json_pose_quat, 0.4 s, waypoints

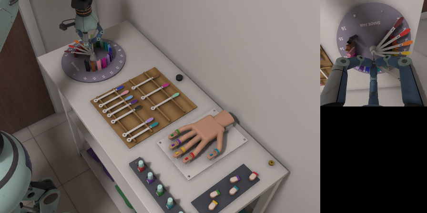R 480 302 892, 1 0 -100, 60 80 1, 10, tips 0 -12 133, 12 6 133, -11 6 133. Base. Camera 78 -766 1829, 37 52 -77, 82 -57 0
{"arm": {"position": [0.480, 0.302, 0.892], "rotation": [0.004, 0.316, 0.949, 0.002], "gripper": 0.010, "thumb": [0.000, -0.012, 0.133], "index": [0.012, 0.006, 0.133], "middle": [-0.011, 0.006, 0.133]}, "base": [0.000, 0.000, 0.000]}

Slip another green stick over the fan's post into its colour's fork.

{"arm": {"position": [0.481, 0.302, 0.888], "rotation": [0.001, 0.319, 0.948, 0.002], "gripper": 0.000, "thumb": [0.000, -0.009, 0.130], "index": [0.008, 0.004, 0.130], "middle": [-0.007, 0.004, 0.130]}}
